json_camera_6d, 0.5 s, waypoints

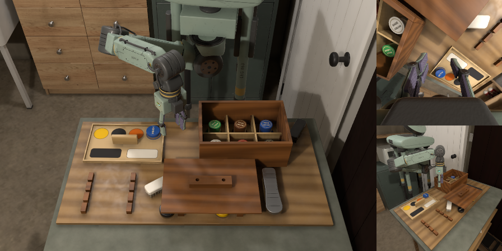R -52 2 1288, 1 68 73, -83 41 -38, 52. Base. Camera 1097, -1 -69 -72
{"arm": {"position": [-0.052, 0.002, 1.288], "rotation": [0.558, 0.603, -0.570, -0.830, 0.410, -0.379], "gripper": 0.052}, "base": [0.000, 0.000, 0.000]}

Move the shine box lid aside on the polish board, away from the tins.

{"arm": {"position": [0.020, 0.067, 1.220], "rotation": [0.921, 0.280, -0.273, -0.391, 0.664, -0.637], "gripper": 0.052}, "base": [0.000, 0.000, 0.000]}
